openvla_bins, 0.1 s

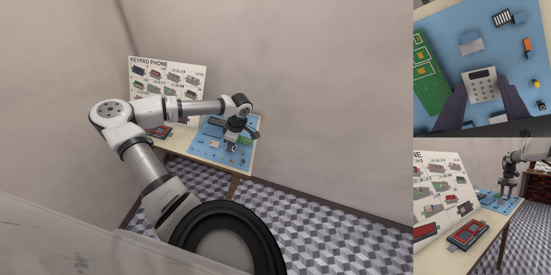R 113 37 633, 0 64 77, -46 68 -57, 41. Camera 532, 0 -64 -77

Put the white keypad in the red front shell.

124 122 123 128 128 128 91
